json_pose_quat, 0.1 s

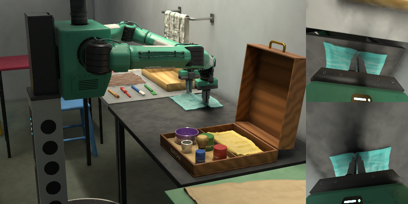R 695 48 37, 1 4 -100, -100 5 0, 6. L 701 260 37, 0 -4 -100, 100 -3 0, 4. Base. Camera -323 -1914 732, 33 89 -30, 94 -35 -1
{"right": {"position": [0.695, 0.048, 0.037], "rotation": [0.015, -0.688, 0.725, 0.012], "gripper": 0.006}, "left": {"position": [0.701, 0.260, 0.037], "rotation": [0.016, 0.719, 0.695, -0.014], "gripper": 0.004}, "base": [0.000, 0.000, 0.000]}

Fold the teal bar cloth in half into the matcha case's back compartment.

{"right": {"position": [0.694, 0.048, 0.066], "rotation": [0.014, -0.691, 0.722, 0.012], "gripper": 0.001}, "left": {"position": [0.700, 0.259, 0.066], "rotation": [0.016, 0.719, 0.695, -0.013], "gripper": 0.001}, "base": [0.000, 0.000, 0.001]}
